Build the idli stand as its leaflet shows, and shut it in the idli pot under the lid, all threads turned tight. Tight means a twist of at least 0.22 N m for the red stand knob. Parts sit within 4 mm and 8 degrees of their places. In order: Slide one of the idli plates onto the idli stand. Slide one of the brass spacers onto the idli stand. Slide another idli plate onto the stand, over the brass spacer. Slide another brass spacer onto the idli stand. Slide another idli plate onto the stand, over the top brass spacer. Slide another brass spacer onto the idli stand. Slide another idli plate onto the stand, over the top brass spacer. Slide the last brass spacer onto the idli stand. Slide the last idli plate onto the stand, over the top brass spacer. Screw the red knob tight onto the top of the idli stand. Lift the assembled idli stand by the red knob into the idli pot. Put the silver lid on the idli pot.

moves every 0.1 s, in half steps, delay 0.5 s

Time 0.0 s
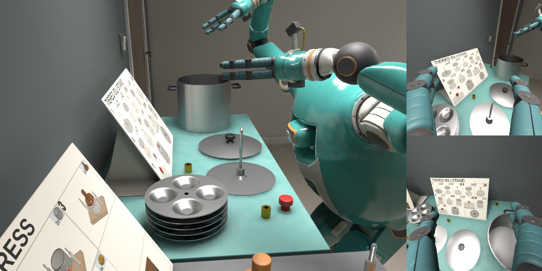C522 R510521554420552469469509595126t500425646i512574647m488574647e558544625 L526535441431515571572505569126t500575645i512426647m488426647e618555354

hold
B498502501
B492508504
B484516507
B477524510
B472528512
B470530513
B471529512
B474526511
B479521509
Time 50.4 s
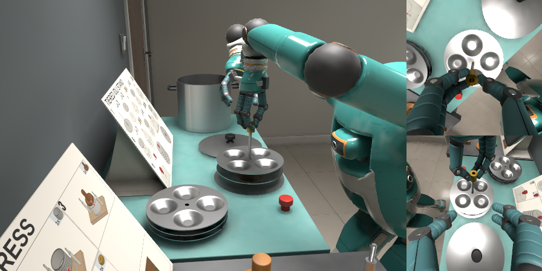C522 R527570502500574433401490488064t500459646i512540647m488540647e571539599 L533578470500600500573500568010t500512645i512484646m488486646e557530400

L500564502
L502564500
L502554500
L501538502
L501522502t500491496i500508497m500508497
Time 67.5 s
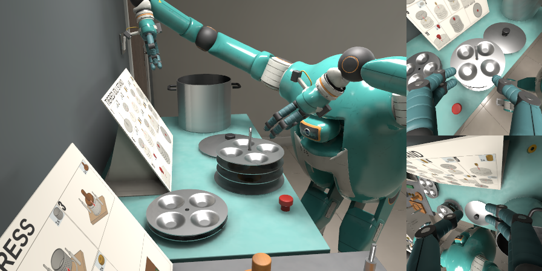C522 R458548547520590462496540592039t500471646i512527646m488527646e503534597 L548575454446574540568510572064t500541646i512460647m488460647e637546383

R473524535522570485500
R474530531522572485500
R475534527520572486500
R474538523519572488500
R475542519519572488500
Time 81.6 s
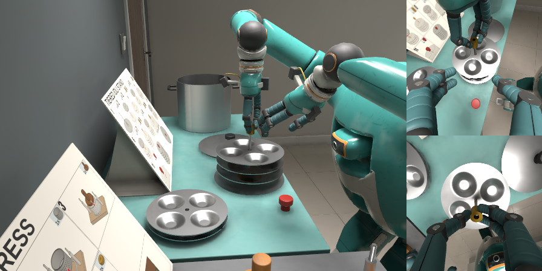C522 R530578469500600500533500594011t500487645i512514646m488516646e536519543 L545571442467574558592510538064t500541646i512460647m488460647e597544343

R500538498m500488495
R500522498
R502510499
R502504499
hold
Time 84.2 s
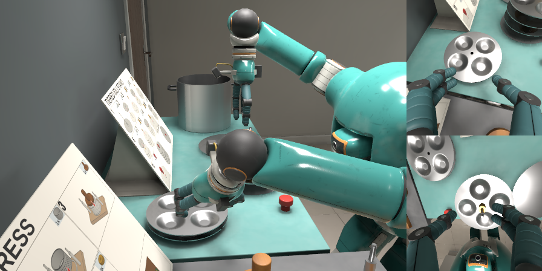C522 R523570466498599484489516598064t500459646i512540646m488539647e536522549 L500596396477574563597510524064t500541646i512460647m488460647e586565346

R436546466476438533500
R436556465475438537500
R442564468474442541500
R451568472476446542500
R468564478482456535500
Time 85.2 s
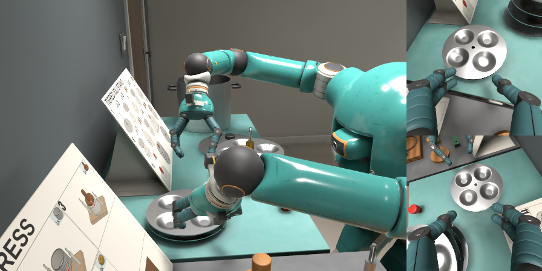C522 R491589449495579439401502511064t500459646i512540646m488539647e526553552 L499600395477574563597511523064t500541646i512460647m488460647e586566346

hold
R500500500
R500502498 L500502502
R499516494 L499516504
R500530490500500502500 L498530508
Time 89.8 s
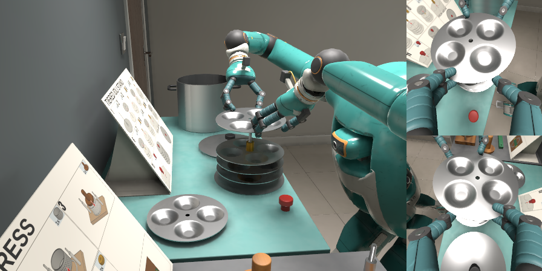C522 R529574493504574433402490482064t500459646i512540646m488540647e562543595 L542575451467575558592510539064t500541646i512460647m488460647e587545348

R500512498 L500512502m500500501
R502512499t500500501 L500510502
L500506502i500501500
Rm500499499
hold
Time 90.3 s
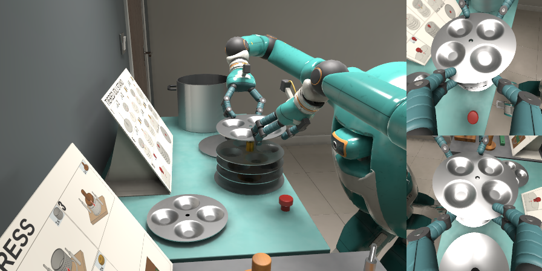C522 R529579492504574433402490482064t500459645i512540646m488540647e562544596 L543580450467575558592510539064t500541646i512460647m488460646e588547347

hold
R500508498t500498500i500502500m500502500 L498508501t500502500i500499500m500497500
R499518498t500497500i500503500 L498518501i500498500
R499528496m500502501 L498526501
R501532496m500502500 L498530501m500498499
R502528499i500502500m500502500 L499528504i500499500
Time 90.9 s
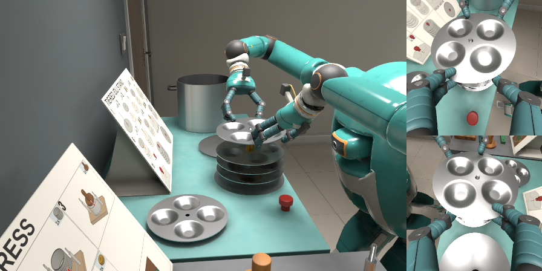C522 R529581492505574433402490482064t500459646i512540647m488540646e562544596 L543582450467575558592510539064t500541646i512460647m488460647e588548347

R502520500t500501500i500502500 L500520502
R499510506 L501512494
R495502513 L503502486
R493494521 L505492479m500500501
R492484525 L506484473m500501501
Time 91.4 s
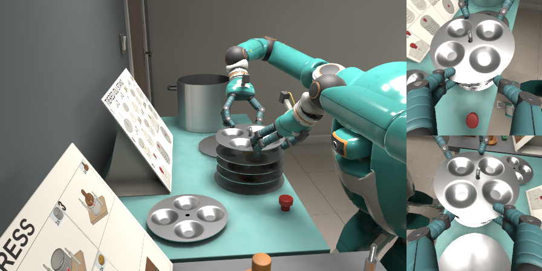C522 R528587492505574433402490482068t500456646i512541647m488541646e562545596 L542588450467575558591510539068t500543646i512458646m488458647e587551346

R492472525i500499500m500499500 L506474475e532480485
R495468521 L505470479e527478490
R497480514 L503478488
L501492496
hold
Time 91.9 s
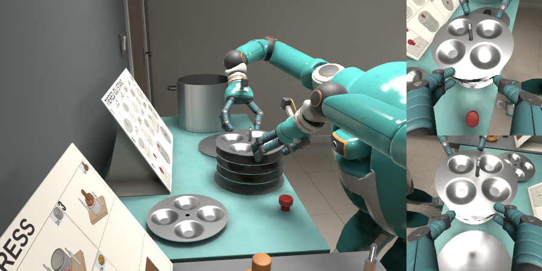C522 R527589495505574433402490482069t500457646i512543647m488543646e564545597 L543590447467574558592510539069t500543646i512458646m488457646e591552344

hold
R502492490t500504500i500496500m500496500 L500484500
R503484478t500512500i500488500m500488500 L500468500t500496500i500503500m500503500
R505474462i500488500m500488500 L498466500t500498500i500502500m500502500
R508470450t500501499i500499500m500499500 L498472500t500495500i500504500m500504500
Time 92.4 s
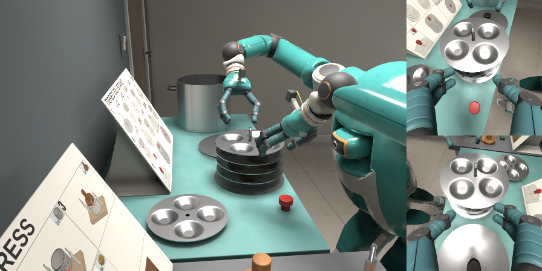C522 R526583499505574433402489482068t500457646i512542647m488542646e567543598 L544584443467574558592510539068t500543646i512458646m488458647e596549342

R511474445t500505499i500496500m500496500e455502471 L500484500t500501500i500501500m500501500
R512482447t500504500i500496500e459500472 Lt500501500
R512490460t500504500i500497500m500497500e470500479 Lm500499500
R510496476t500509498i500493499m500493499
R505500489t500502500i500498500m500499500 L500500500
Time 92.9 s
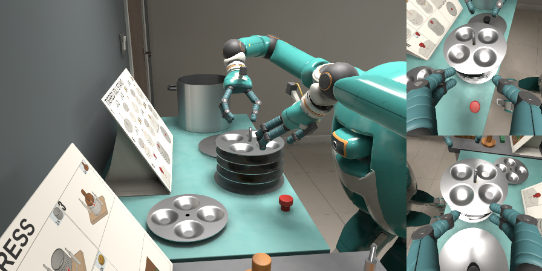C522 R527580494505574433402490481050t500466646i512533647m488533646e563544596 L544579443467574558592510539065t500541646i512459646m488459647e596547343

Rt500506499i500495499m500496499
R500500500t500497501i500501500m500501500
Rm500501501
Rm500501501 B500499501
B501496506
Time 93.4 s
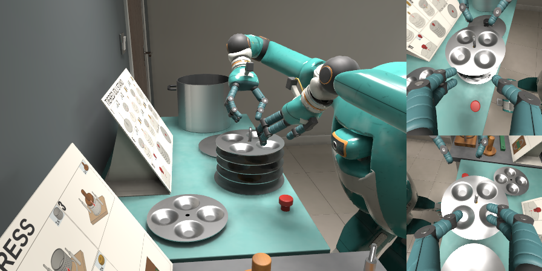C522 R530576482505574433402490481037t500474645i512528646m488528646e554544590 L544577443467574558592510538064t500541646i512461646m488460647e596546343

B503489516
B506482527
B508476536
B509471542
B509469545
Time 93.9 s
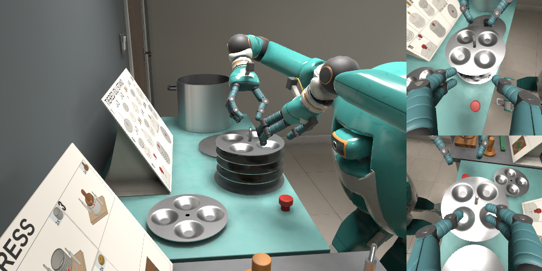C522 R530576482505574433402490481039t500472645i512528646m488528647e554544590 L544577443467574558592510539064t500541646i512461646m488460647e596546343

B509470546
B509472543
B508475537
B506481528
B504488518
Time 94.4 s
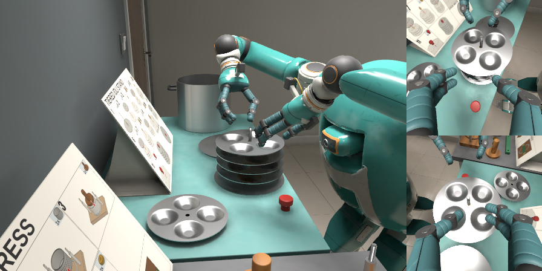C522 R523576479513574434405490469039t500471645i512528646m488528647e536544589 L542577442460574554586510550064t500541646i512461646m488460647e605546349

B501496507
hold
hold
hold
hold
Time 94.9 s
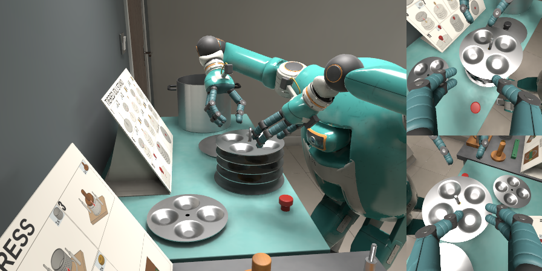C522 R516576476523574437411490456039t500471645i512528646m488528647e510544585 L540577442453574547578510562064t500541646i512461646m488460647e617546359

R484488507505508495500
R470474514511516490500
R451460525518524486500
R434450538523532481500
R425444550523534481500
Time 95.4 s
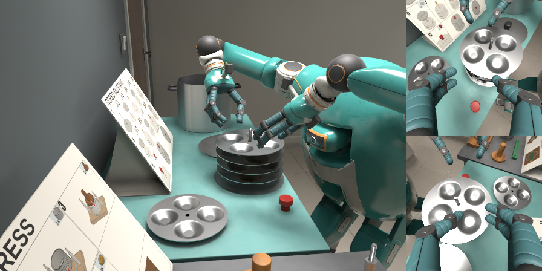C522 R516576475523574437411490456039t500471645i512528646m488528647e510544585 L540577442453574547578510562064t500541646i512461646m488460647e618546359

R422442562523534483500
R424444570522532485500
R424448577520530486500
R425454581517528488500e506482499
R428460586517528490500e503484497
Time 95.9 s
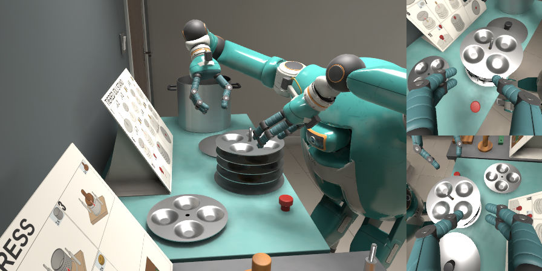C522 R504566483520580443403507475039t500471645i512528646m488528647e510542584 L541577442453574547578510562064t500541646i512461646m488460647e618546359

R432464589516528492500e501492496
R433470591516528492500e498490491
R434476596518528492500e498488489
R438482596516528492500e500482490
R449490585514524493500e510470494
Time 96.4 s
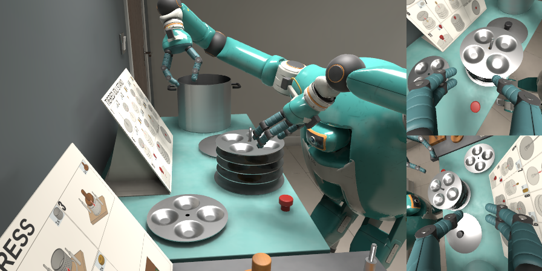C522 R481550507517587453404524510039t500471645i512528646m488528647e511538584 L541577442453574547578510562064t500541646i512461646m488460647e618546359

R459496570513520497500e514458495
R462498565513520497500e516456492
R460506575514524495500e513460489
R454516590515530495500e508468485
R454528600518534494500e500482482
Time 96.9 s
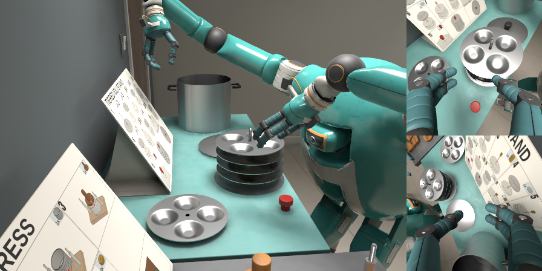C522 R465544532515591461412530537039t500471645i512528646m488528647e511533582 L540577442453574547578510562064t500541646i512461646m488460647e618546359

R457538603518538494500e492500484
R465552599520542494500e491514496
R470566594520544494500e492522508
R477578587519544496500
R484586578521546499500
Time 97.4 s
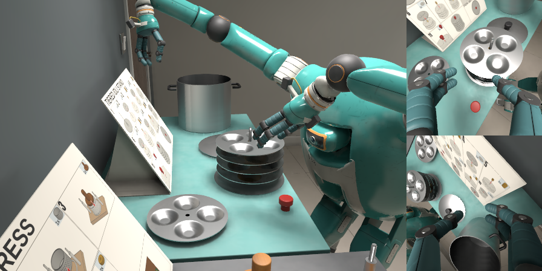C522 R453548555511595470427528562039t500471645i512528646m488528647e514524578 L541577442453574547578510562064t500541646i512461646m488460647e618546359

R490594570521548499500
R496600561518548500500
R503606550518546502500
R507606541516546504500
R509596531514540503500
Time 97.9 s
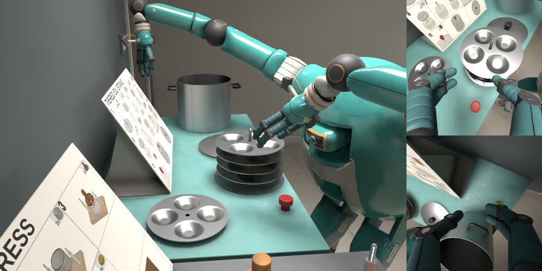C522 R446564579507598482457519588039t500471645i512528646m488528647e512528580 L540577441453574547578510562064t500541646i512461646m488460647e618546359

R509580523509530504500
R506560512505518503500
R503544505
R500524500
R500508500
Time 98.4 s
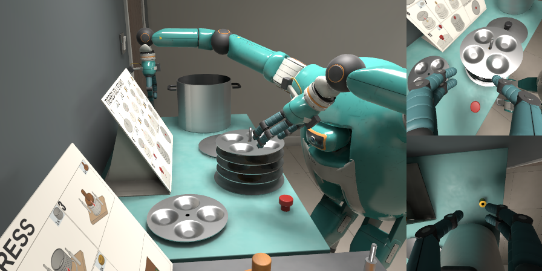C522 R446593593502600496500504600039t500471645i512528646m488528647e519538593 L541577442453574547578510562064t500541646i512461646m488460647e618546359

hold
hold
R509514506t500502500i500499500m500498500 L503488495
R517528514t500505500i500496500m500495500 L505476489
R514534511m500495500 L505474487
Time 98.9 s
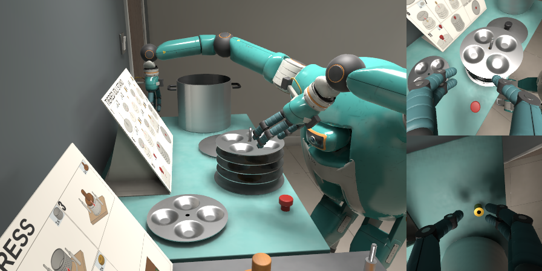C522 R447605596500600500511500599039t500471645i512528646m488528647e521541597 L540577442453574547578510562064t500541646i512461646m488460647e618546359

R505532503t500505500i500496500m500495500 L505478489500498500500
R500522500t500505500i500496500m500495500 L504488493
R498512500t500505500i500496500m500495500 L500496498
Rt500505500i500496500m500495500
Rt500505500i500496500m500495500
Rt500505500i500496500m500495500
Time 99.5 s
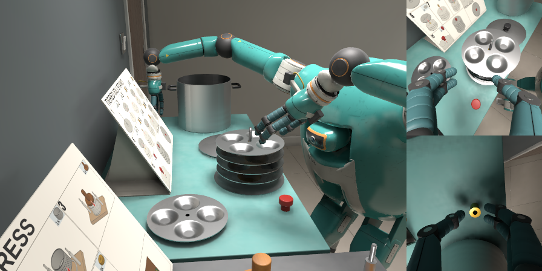C522 R450611598500600500511500599031t500476645i512525646m488524647e523542599 L542572439453574547578510562064t500541646i512461646m488460647e621544359

Rt500505500i500496500m500495500
Rt500499500i500496501m500499500
Ri500496500m500500499
Ri500495500
R500496498i500495500
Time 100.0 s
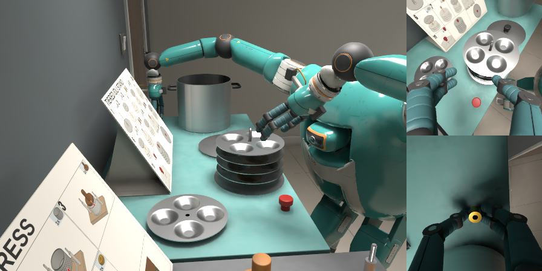C522 R449614598500600500511500599019t500483645i512519646m488517647e523543599 L542571439452574547577510562064t500541646i512461646m488460647e621544359

R500480498t500501500i500498500
R499460494t500505498i500498499m500497499
R498436475500496500500t500508497i500497498m500495499
R498418454500494500500
R500410438500490500500t500507497i500495498m500494498
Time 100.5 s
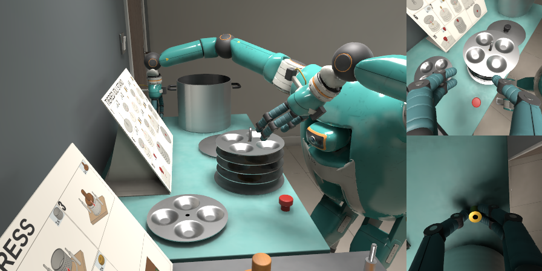C522 R449614598500600500511500599015t500482646i512513647m488516646e523543599 L542571439453574547577510562064t500541646i512461646m488460647e621544359

R504410429500486500500t500508497m500493497
R510414422500480498500t500509497i500493497m500492497
R515420417500476498500t500510496i500492497m500491497
R521428412500472500500t500511496i500492497
R527436410500468500500m500490497
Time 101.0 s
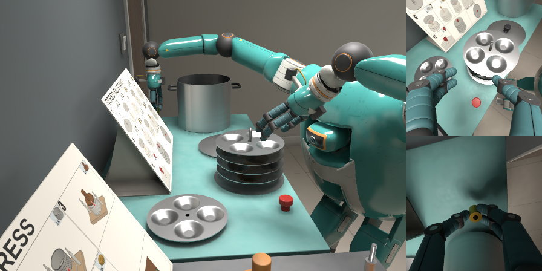C522 R449600592500600500508500600012t500485645i512512646m488516647e523541599 L542571439453574547577510562064t500541646i512461646m488460647e621544359

R535446403500462498500i500492497
R542458401500458498500
R548470400498454500500
R556480402498450500500
R560492403499448498500
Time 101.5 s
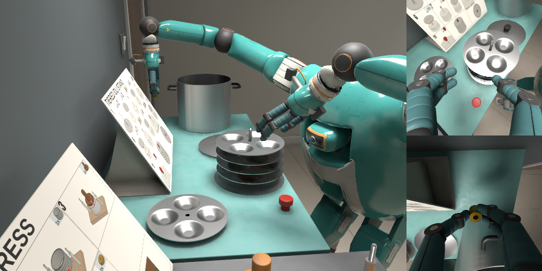C522 R453576568500600500485500599011t500485645i512512646m488515646e520535594 L542571439453574547577510562064t500541646i512461646m488460647e621544359

R562500404499448498500
R566506404499450498500e489482475
R569512407499450498500e488480471
R569514409498450500500e485482466
R569516409498450500500e483482459
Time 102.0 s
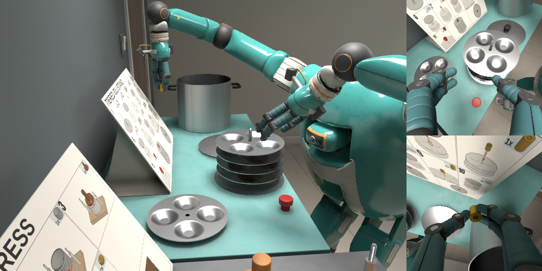C522 R467566540499600500444499583011t500485645i512511646m488515646e517531588 L542571439453574547577510562064t500541646i512461646m488460647e621544359

R569518409499452498500e481480450
R569516409499454498500e479478442
R569512407498458500500e479478433
R569512409498462500500e480478426
R563508414499468498500e485480425
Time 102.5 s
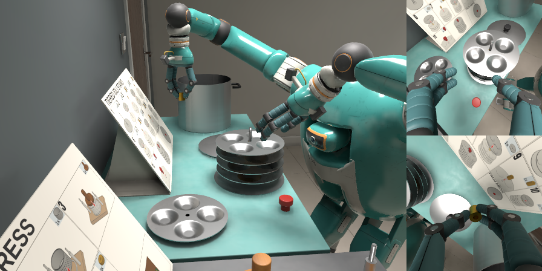C522 R485569514500600500412500547011t500485645i512511646m488515646e513526579 L542571439453574547577510562064t500541646i512461646m488460647e621544359

R555500423499472498500e491480426
R540498442500480500500
R523496462498490500500
R510498484498496500500
hold
